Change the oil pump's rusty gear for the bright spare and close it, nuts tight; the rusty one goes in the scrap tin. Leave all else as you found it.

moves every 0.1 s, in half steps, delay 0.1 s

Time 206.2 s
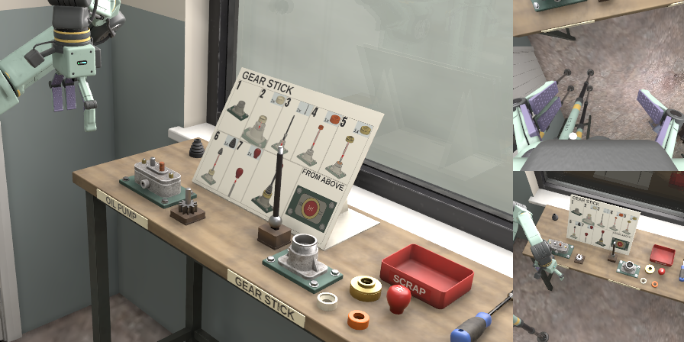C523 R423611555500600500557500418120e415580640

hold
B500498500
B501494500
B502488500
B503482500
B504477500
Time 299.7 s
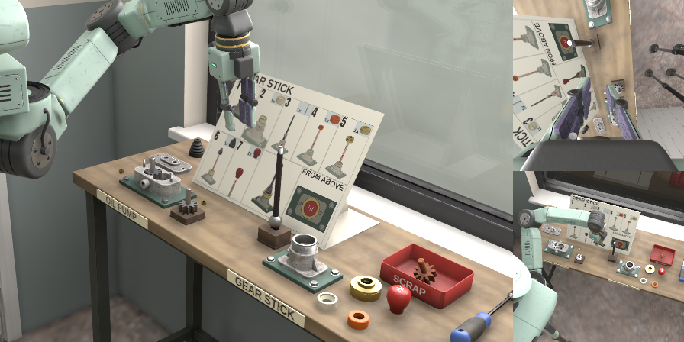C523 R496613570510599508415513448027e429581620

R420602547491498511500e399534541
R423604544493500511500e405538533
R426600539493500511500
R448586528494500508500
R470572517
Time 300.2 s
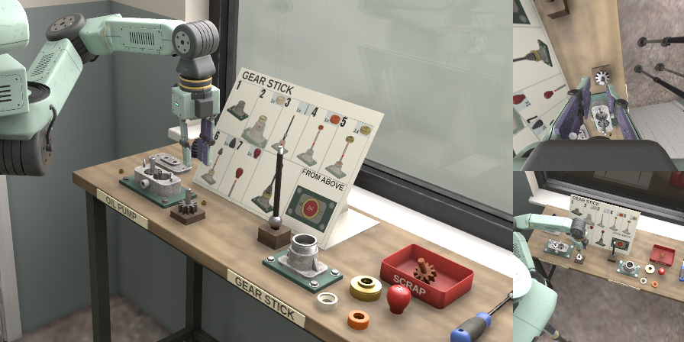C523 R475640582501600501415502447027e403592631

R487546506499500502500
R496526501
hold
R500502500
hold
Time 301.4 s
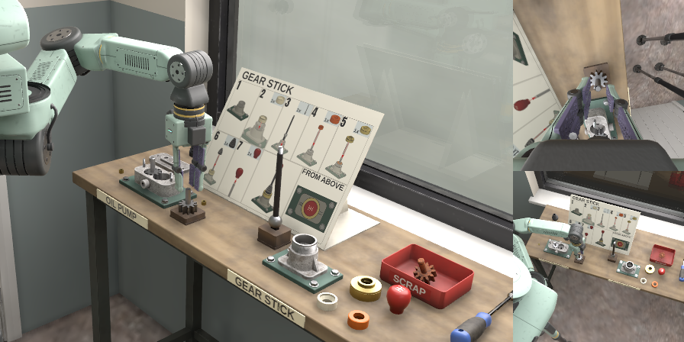C523 R472654583500600500415500447027e398600634

R500522500
hold
hold
hold
hold
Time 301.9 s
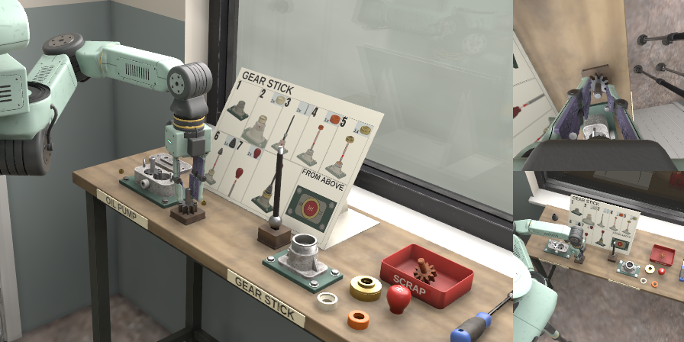C523 R472659583500600500415500447027e398603634

hold
R502500499
R504500499500498500474
hold
hold
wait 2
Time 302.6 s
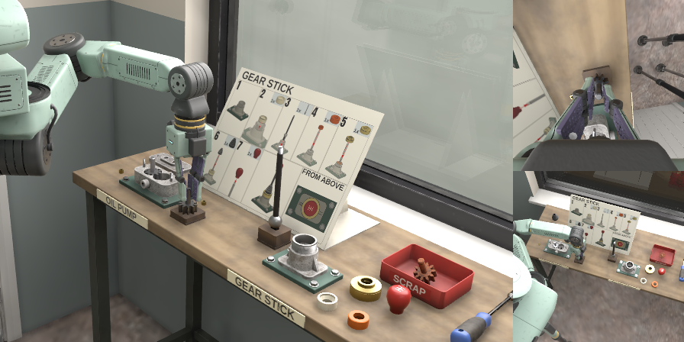C523 R473659583500600500416500446011e399603634

hold
hold
hold
hold
R500496500
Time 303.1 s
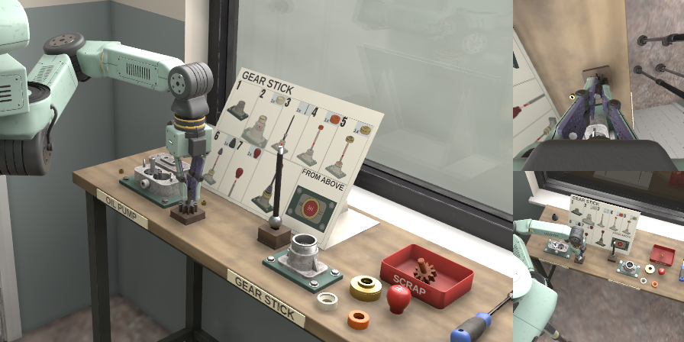C523 R473659583499600500416500446010e399603634

R500488500
R500478500
R500466500
R500444500
R499424502
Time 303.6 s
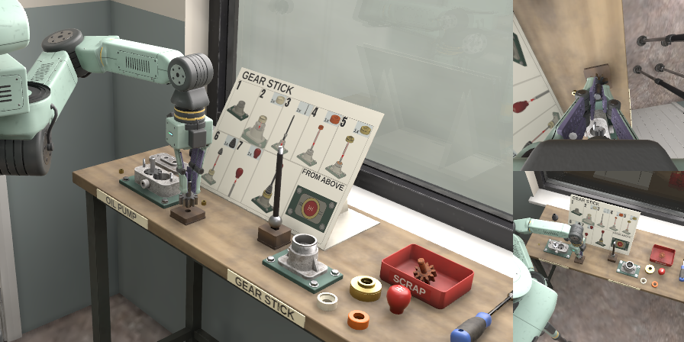C523 R473653583500600500416500446009e398601634

R493422512500498500500
R481438529500494500500e457452484
R465464557500488500500e426468485
R449486580500484500500
R440498593500480500500
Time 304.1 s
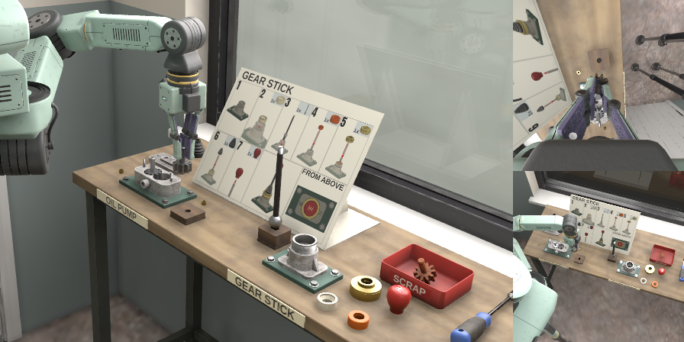C523 R467638592500600500419500441009e389591630

R440500593500480500500e407510482
R453508573501484502500e426490476
R466514552501488502500e450490480
R483518526
R495516510502498499500
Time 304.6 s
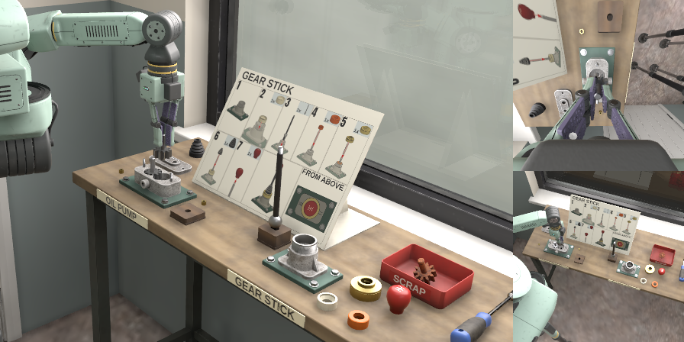C523 R455640612500600499429499430009e367593626

R501510502
hold
hold
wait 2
R499508498500496500500
R499518498500490500500
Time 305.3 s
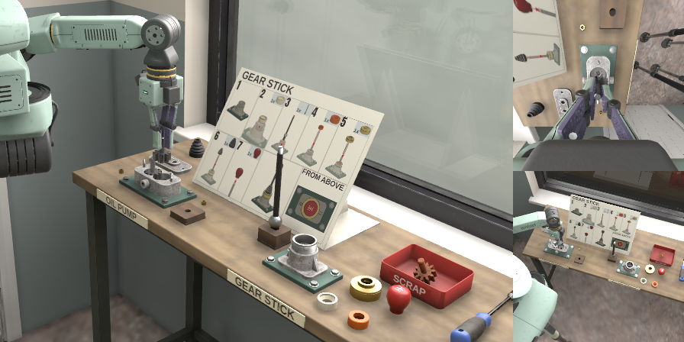C523 R455642612500600500429500430009e366594626

R500526500500486500500
R500532500500484500500
R500534500
R500532500
R500530500
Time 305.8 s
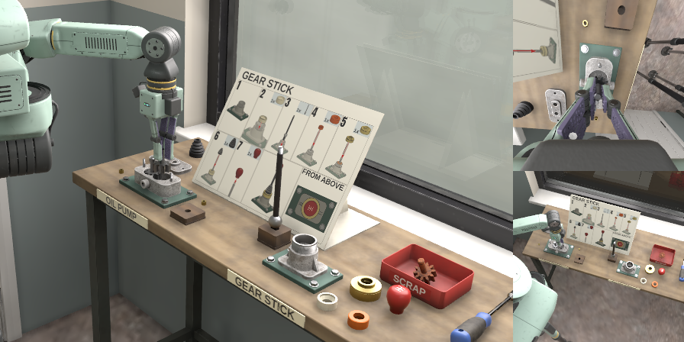C523 R455649612500600500437500423009e366595626

R499530498
R500524500
R500518500
R500510500
hold
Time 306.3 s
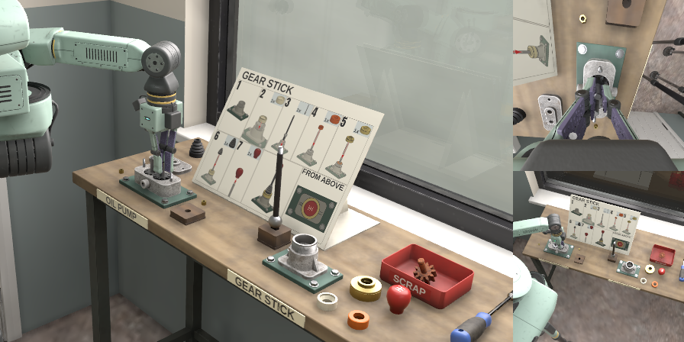C523 R455657612500600500437500423009e366598627

hold
hold
hold
R500500500500500500511
hold
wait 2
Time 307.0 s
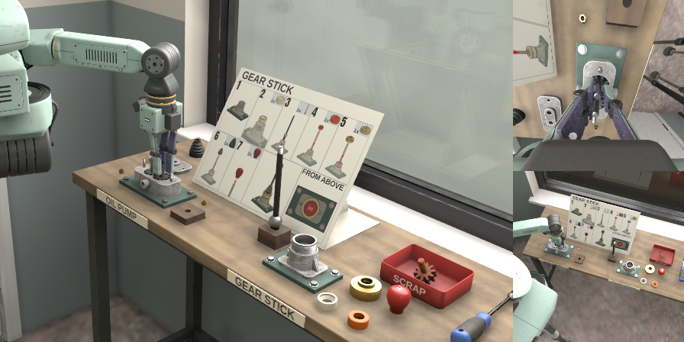C523 R455657612500600500437500423018e365598627

hold
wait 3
R500494500
R500484500
R500468500
R501456502500500500540
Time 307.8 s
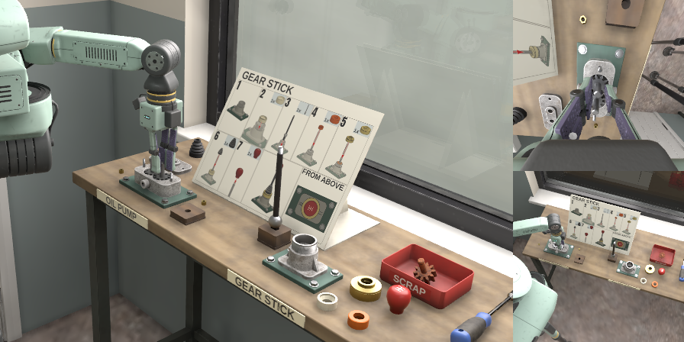C523 R455655612500600500437500423021e366597627

R501464516498500501540
R499478538500502500540e498504501
R499490571500504500540e497514503
R500498602500508500536e500520506
R500502623500510500500e504518507
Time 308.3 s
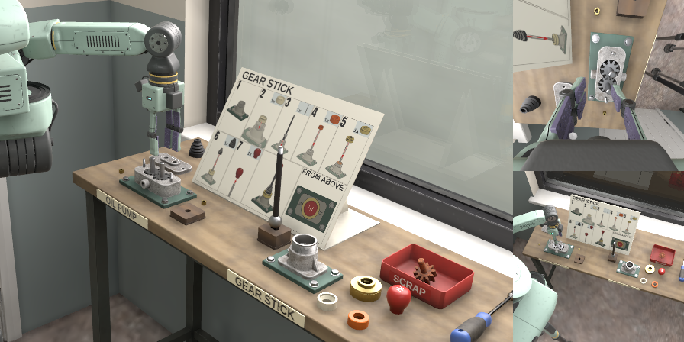C523 R455648623500600499435500424048e365596627

R498504632501510502500e514520511
R499510613502508501500
R500522590502506499500
R499542552
R500558521
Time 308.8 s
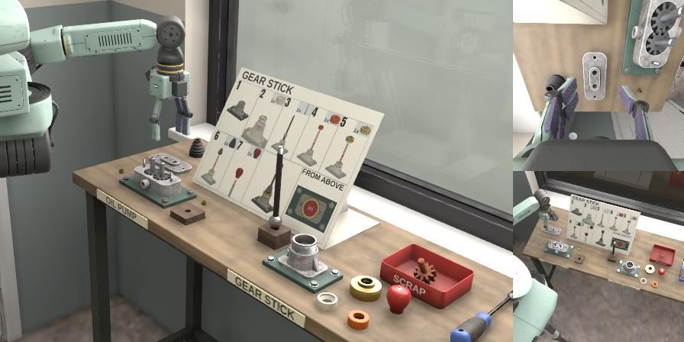C523 R454651652500600498430499429071e368602629

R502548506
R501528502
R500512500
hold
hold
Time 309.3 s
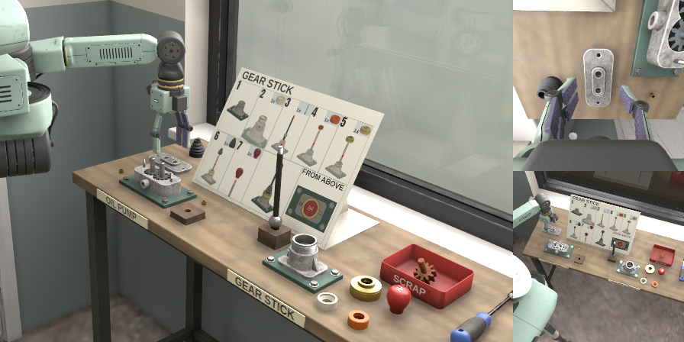C523 R454660653500600499429499429071e368607630

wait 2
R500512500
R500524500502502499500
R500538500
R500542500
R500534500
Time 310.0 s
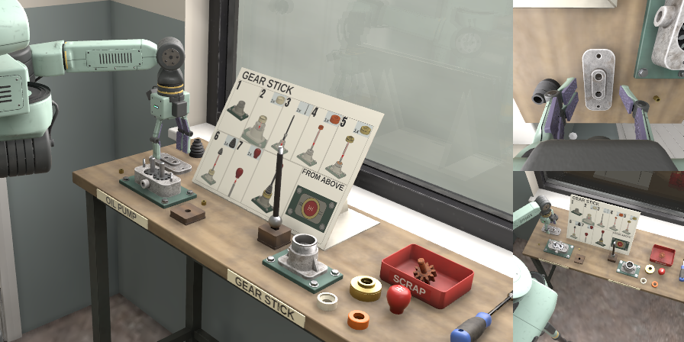C523 R454665653500600500429500430071e367609630

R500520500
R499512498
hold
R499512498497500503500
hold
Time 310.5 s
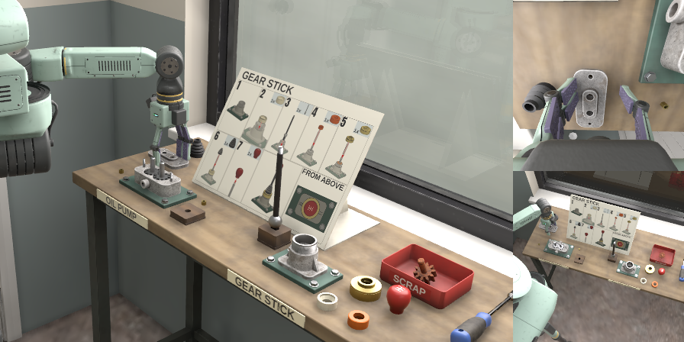C523 R455669654501600502429502430071e366611630

hold
hold
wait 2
R499496498
R498480501
R497462509499502502500
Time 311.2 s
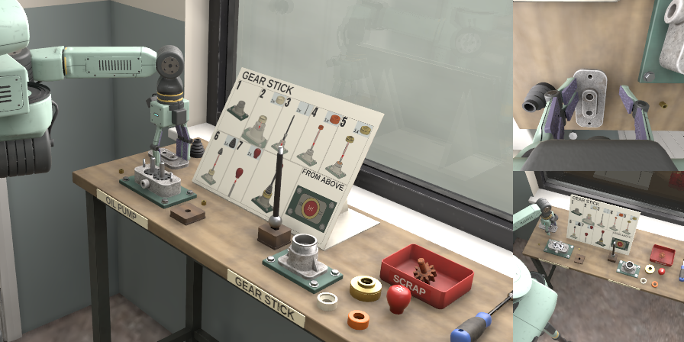C523 R455668653500600501429501430071e367610630

R495452518498504501500
R492466530498506501500
R491488534500506500500
R494498527
R494498516500502500500
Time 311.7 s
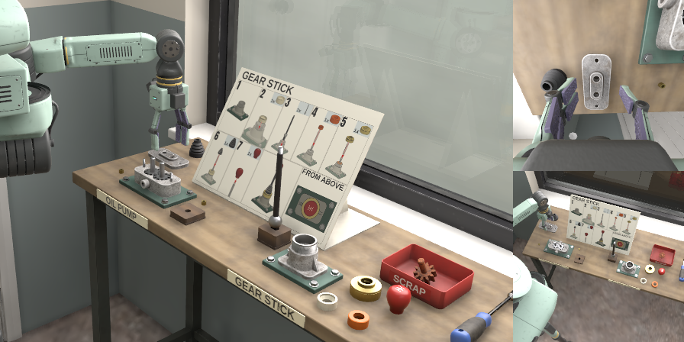C523 R453660660500600500426500433071e368607630

R498500507
hold
hold
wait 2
R500510500
R500524500
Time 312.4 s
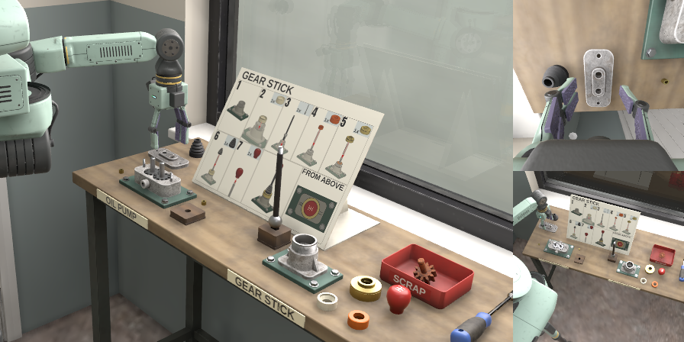C523 R452660661500600500426500433071e368607630

R500538500e497524503
R500542500e499528504
R501534502
R500522500
hold
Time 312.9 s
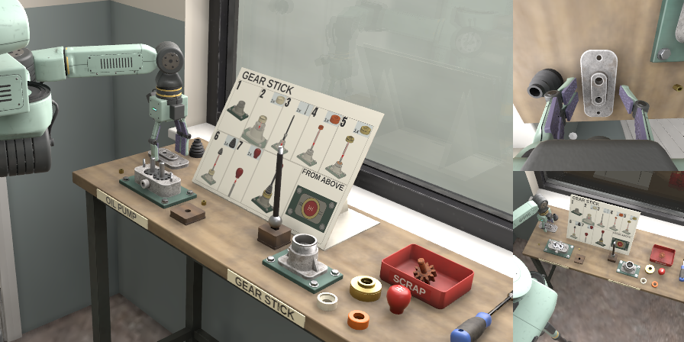C523 R452669662500600500426500433071e368612631

hold
hold
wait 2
R500500500500500500460
R500500500500500500460
R500500500500500500460
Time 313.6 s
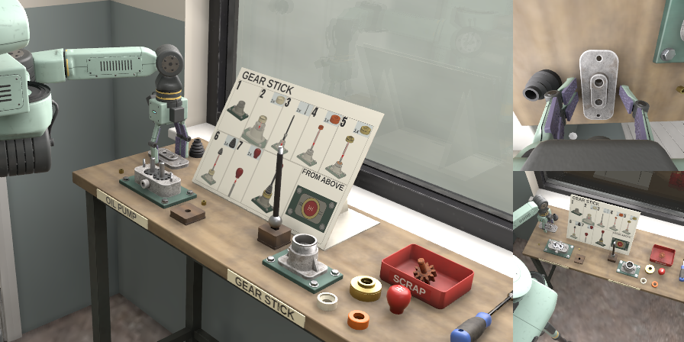C523 R452670662500600500426500433070e367612631

R500500500500500500460
R500500500500500500460
R500500500500500500490
R500500500500500500490
R500500500500500500490
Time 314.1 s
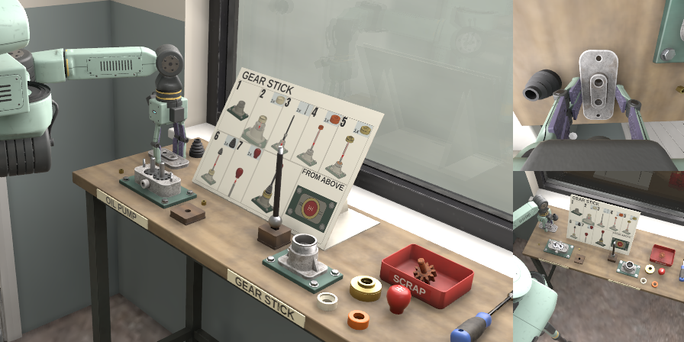C523 R452670661500600500426500433055e367612631

R500494500
R500480500
R501454502
R501426502
R501410496
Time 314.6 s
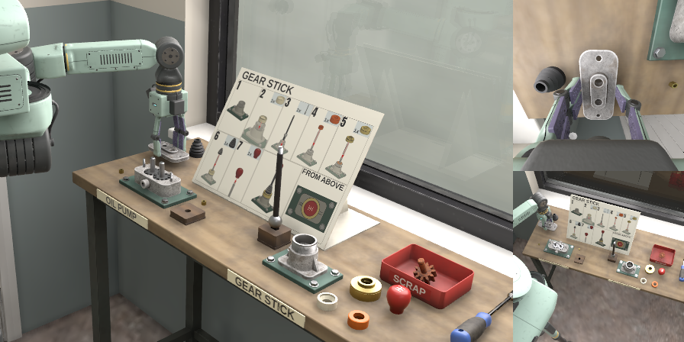C523 R452663662500600500426500433055e368610631

R500410487
R498430467
R497462436501498502500
R499486406
R500494383500496500500e476494489
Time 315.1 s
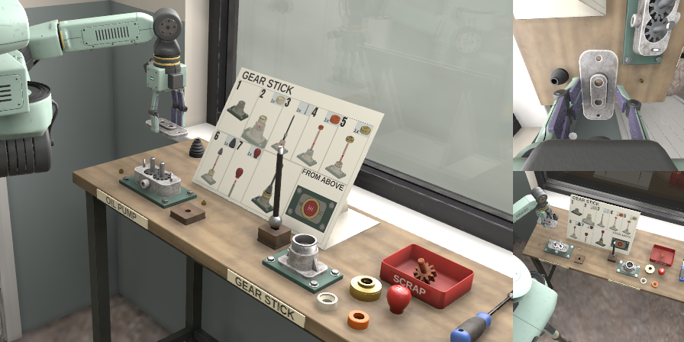C523 R452646652500600501426500432055e367600628

R499498373e480494489
R498502377496496501500
R499504392
R499506415498498499500
R498510446498498499500
